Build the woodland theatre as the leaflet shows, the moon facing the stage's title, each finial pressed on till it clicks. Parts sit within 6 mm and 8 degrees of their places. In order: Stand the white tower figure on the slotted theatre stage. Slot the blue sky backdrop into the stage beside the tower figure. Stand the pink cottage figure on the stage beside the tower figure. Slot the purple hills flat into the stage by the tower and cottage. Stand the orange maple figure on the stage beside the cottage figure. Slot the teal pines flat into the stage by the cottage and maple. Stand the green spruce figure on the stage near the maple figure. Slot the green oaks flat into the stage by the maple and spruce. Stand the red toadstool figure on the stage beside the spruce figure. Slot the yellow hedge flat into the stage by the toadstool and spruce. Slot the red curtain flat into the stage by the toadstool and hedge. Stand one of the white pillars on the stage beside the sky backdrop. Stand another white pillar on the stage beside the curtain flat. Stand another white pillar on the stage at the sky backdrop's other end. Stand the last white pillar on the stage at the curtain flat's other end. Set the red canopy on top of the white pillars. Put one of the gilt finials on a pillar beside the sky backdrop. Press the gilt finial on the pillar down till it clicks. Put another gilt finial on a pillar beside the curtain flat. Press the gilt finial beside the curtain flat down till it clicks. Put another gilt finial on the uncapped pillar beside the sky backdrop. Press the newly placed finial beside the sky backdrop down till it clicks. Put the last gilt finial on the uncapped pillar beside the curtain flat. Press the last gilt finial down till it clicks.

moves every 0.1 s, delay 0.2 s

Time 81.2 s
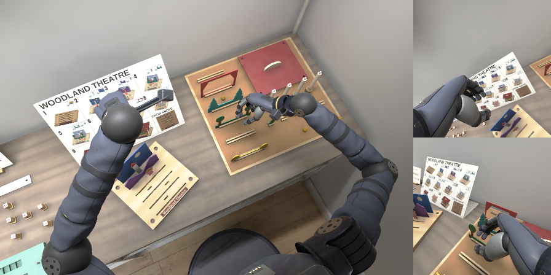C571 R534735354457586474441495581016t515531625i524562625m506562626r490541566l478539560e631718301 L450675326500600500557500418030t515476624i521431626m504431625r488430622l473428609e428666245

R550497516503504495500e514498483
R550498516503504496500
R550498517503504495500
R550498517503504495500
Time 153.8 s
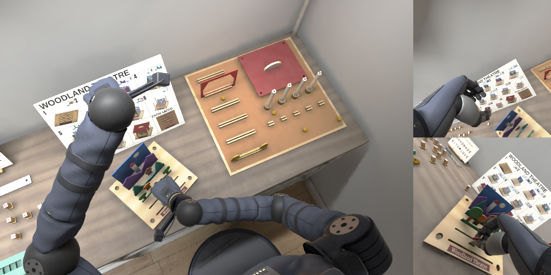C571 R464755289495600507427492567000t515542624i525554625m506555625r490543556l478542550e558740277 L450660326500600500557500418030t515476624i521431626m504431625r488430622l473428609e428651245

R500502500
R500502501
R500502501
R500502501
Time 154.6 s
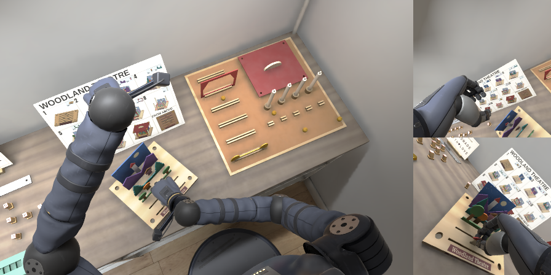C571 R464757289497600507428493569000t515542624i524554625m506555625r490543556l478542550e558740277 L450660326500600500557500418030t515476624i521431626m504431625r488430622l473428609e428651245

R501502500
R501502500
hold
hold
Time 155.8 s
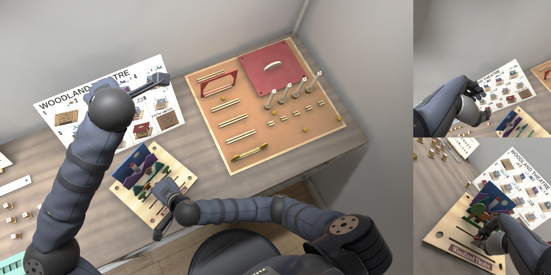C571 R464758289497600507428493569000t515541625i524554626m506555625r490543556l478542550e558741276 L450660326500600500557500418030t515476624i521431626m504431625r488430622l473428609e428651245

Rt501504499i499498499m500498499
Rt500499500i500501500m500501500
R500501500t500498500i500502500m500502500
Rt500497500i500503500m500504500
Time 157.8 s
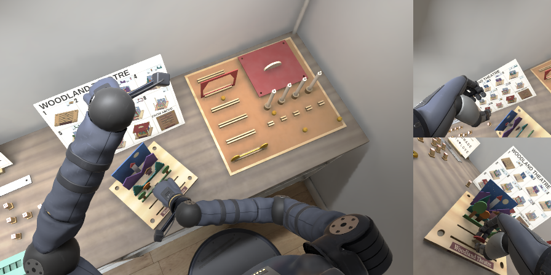C571 R464759289497600507428493569012t515533625i523560626m506560625r490540566l479539559e559741276 L450660326500600500557500418030t515476624i521431626m504431625r488430622l473428609e428651245

R500487500
R500479500
R500473500t500498500i500502500m500503500
R504470503500500501500
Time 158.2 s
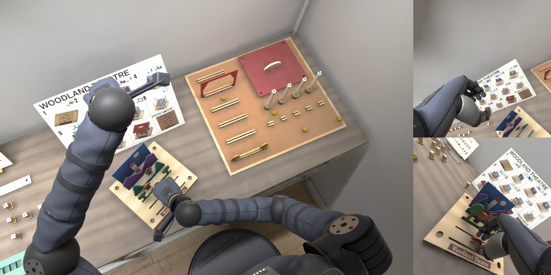C571 R464754289497600507428493569012t515533625i523560626m506560625r490540566l479539560e557740277 L450660326500600500557500418030t515476624i521431626m504431625r488430622l473428609e428651245

R510471509498501503500i500502500e499496511
R523481521495503506500e521499518
R536493533493505510500e544503516
R542499538492506512500e555505509
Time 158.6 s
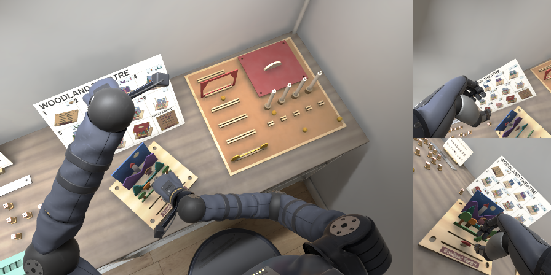C571 R467743291493600505429492570016t515531625i524562626m506563625r490540566l479539560e555739279 L450660326500600500557500418030t515476624i521431626m504431625r488430622l473428609e428651245

R542500537492506512500e555503503
R542500535493505511500e555499500
R542500534493505511500e555496498
R543500532493506510500
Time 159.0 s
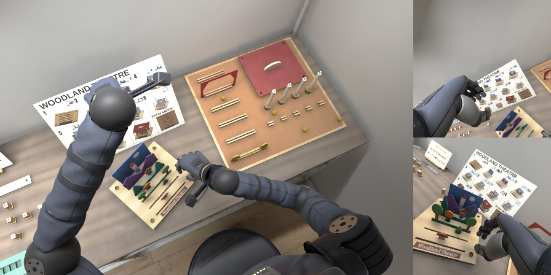C571 R484742307476597494437489577016t515531625i524562626m506563625r490540566l479539560e577740284 L450660326500600500557500418030t515476624i521431626m504431625r488430622l473428609e428651245

R546500529493505510500
R548500526493505510500
R549501524494505509500
R550501521495504508500
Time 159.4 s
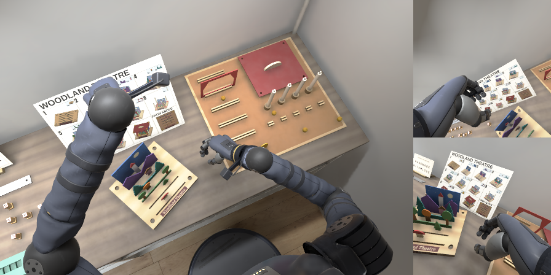C571 R506741322459590486446488583016t515531625i524562626m506563625r490540566l479539560e607736281 L450660326500600500557500418030t515476624i521431626m504431625r488430622l473428609e428651245

R550500518495504507500
R551500515495503507500
R552501514495503507500
R552500513495504507500e533476476
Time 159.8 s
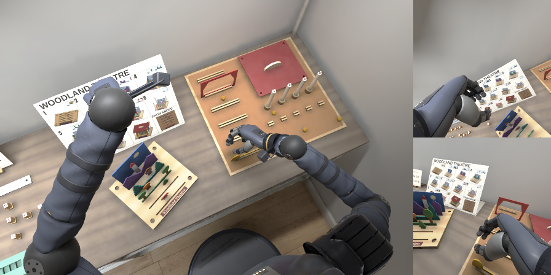C571 R525741330449584482451489587016t515531625i524562626m506563625r490540566l479539560e624728276 L450660326500600500557500418030t515476624i521431626m504431625r488430622l473428609e428651245

R551500513495504507500e525481475
R551504513495503507500e518486475
R549509512495504508500
R538520509493505510500
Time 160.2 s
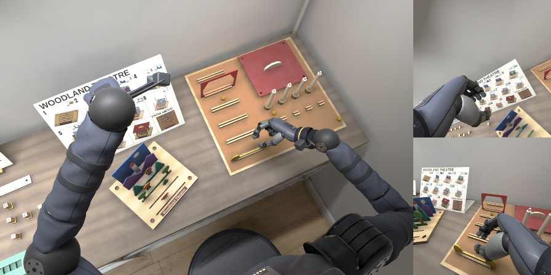C571 R548741336439577479457490590016t515531625i524562626m506563625r490540566l479539560e639717266 L450660326500600500557500418030t515476624i521431626m504431625r488430622l473428609e428651245

R525529506492505511500
R512526503494504508500
R503518501497502505500
R499509500
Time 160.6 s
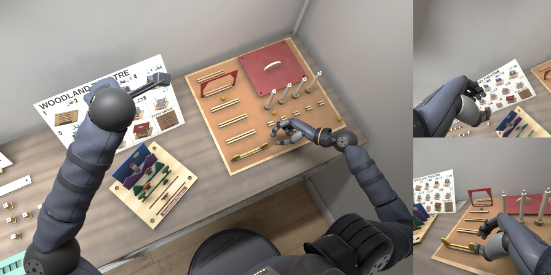C571 R562750339427564477465494593016t515531625i524562626m506563625r490540566l479539560e640719256 L450660326500600500557500418030t515476624i521431626m504431625r488430622l473428609e428651245

R499503499
hold
hold
hold
R496503499
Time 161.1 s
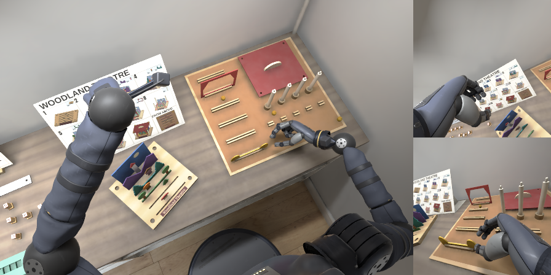C571 R562754339425562477466494594016t515531625i524562626m506563625r490540566l479539560e637722255 L450660326500600500557500418030t515476624i521431626m504431625r488430622l473428609e428651245

R491507497500501500500
R487510495
R485512494
R487511496
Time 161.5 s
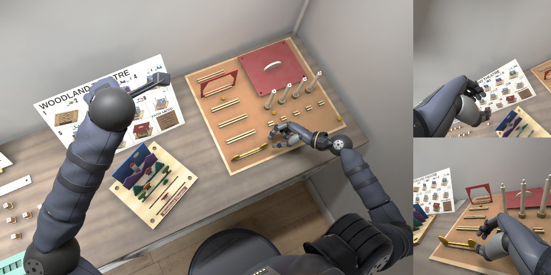C571 R560756339425562477467494594016t515531625i524562626m506563625r490540566l479539560e636723254 L450660326500600500557500418030t515476624i521431626m504431625r488430622l473428609e428651245

R491508497
R495504498
hold
hold
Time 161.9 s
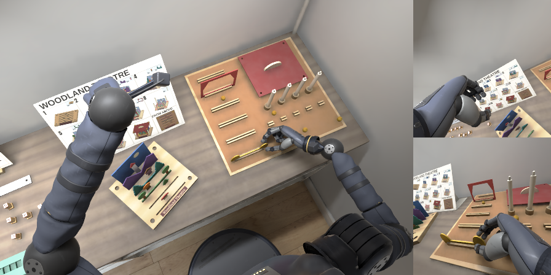C571 R555760337425562477467494594016t515531625i524562626m506563625r490540566l479539560e634725254 L450660326500600500557500418030t515476624i521431626m504431625r488430622l473428609e428650245

Rt500506500i500495500m500496500
Ri500494500m500495500
Rt500506500i500494500m500495500
Rt500506500i500493500m500495500
Rt500505500i500494500m500495500
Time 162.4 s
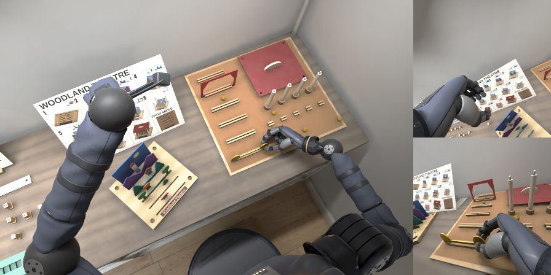C571 R555760337425562477467494594008t515536625i524558626m506559625r490540566l479539560e633726254 L450660326500600500557500418030t515476624i521431626m504431625r488430622l473428609e428651245

Rt500506500i500494500m500495500
Rt500502499i500497499m500495500
Rt501510496i499494497m500497498r500500499l500500499
Rt501518493i498492496m499495496r500500497l500500497
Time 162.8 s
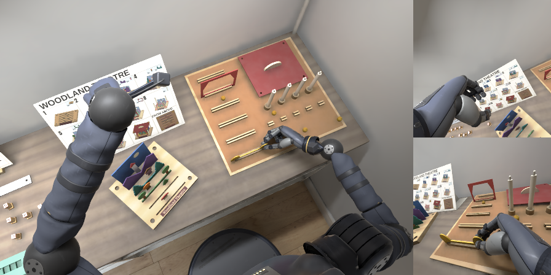C571 R555760337425562477467494594000t515539626i524553626m506554626r490540566l479539560e634725254 L450660326500600500557500418030t515476624i521431626m504431625r488430622l473428609e428650245

Rt502525490i497490496m499493495
Ri497491496r500500497
R500500500r500500497l501501498
R500499500t503523491i498491496l501501498
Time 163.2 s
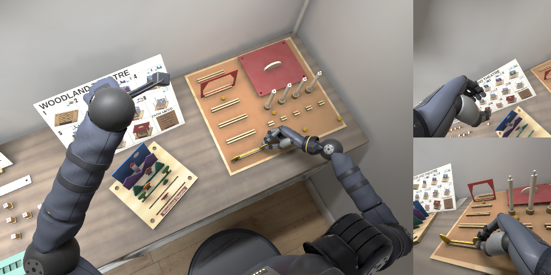C571 R555760337425562477467494594000t515539625i524551626m506553624r490540563l479539557e634725254 L450660326500600500557500418030t515476624i521431626m504431625r488430622l473428609e428651245

R500495500i498491496r500500497l501501498
R500490500i498491496r500500497l500500498
R500487500
R500487500i497491496r500501497l500500498
R500492500
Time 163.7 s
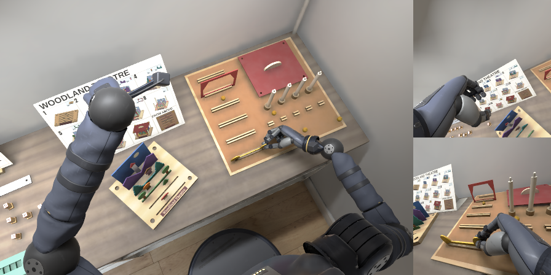C571 R555757337425562477467495594000t515539625i524551626m506553624r491540559l479540554e635724254 L450660326500600500557500418030t515476624i521431626m504431625r488430622l473428609e428651245

hold
Ri498493496r499501499l500501498
hold
R500499500
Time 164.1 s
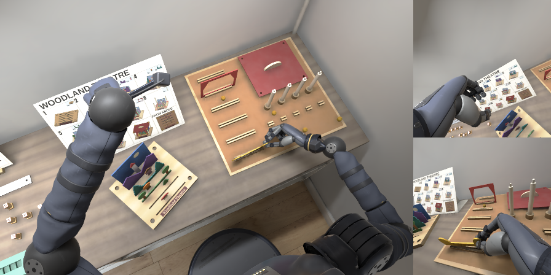C571 R555754337425562477467494594000t514539625i523550626m506554625r491541557l479540552e636723254 L450660326500600500557500418030t515476624i521431626m504431625r488430622l473428609e428650245

R499494500r500501499
R496488499499499500500
R485485494499498500500
R472484490498496500500
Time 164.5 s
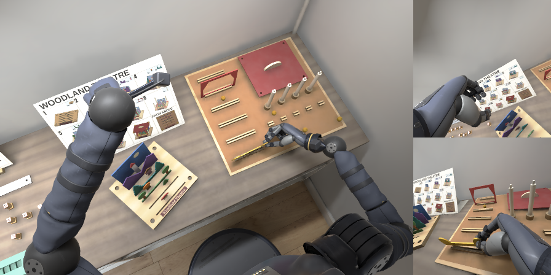C571 R554753337425562477467495594000t514539625i523550626m506554625r490542556l478541551e636723255 L450660326500600500557500418030t515476624i521431626m504431625r488430622l473428609e428651245

R461488487497494499500
R455493485497493499500
R452496484497493500500
R451496484497494499500
